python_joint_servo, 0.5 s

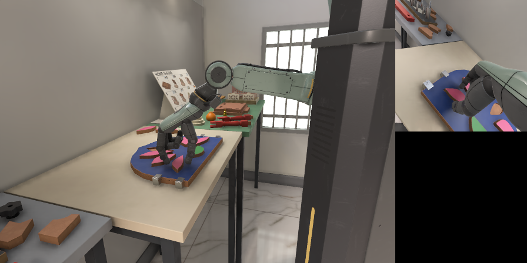R joints -69 -20 120 4 -63 -6, 178 344 41, 0 0 -100, 27 96 0, 24, tips 19 26 149, 20 86 150, 9 52 85, -13 49 75. Torso joints 730. Base. Camera -436 410 302, 94 -20 -28, -22 -98 -4
arm.servo_j([-1.207, -0.357, 2.099, 0.064, -1.099, -0.102])
arm.gripper.move(0.024)
arm.move_thumb(0.019, 0.026, 0.149)
arm.move_index(0.020, 0.086, 0.150)
arm.move_middle(0.009, 0.052, 0.085)
arm.move_ring(-0.013, 0.049, 0.075)
torso.move(0.730)
base.move(0.000, 0.000, 0.000)

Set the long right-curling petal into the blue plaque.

arm.servo_j([-1.143, -0.331, 2.148, 0.023, -1.169, -0.034])
arm.gripper.move(0.036)
arm.move_thumb(0.019, 0.018, 0.149)
arm.move_index(0.020, 0.094, 0.150)
arm.move_middle(0.008, 0.052, 0.089)
arm.move_ring(-0.013, 0.049, 0.079)
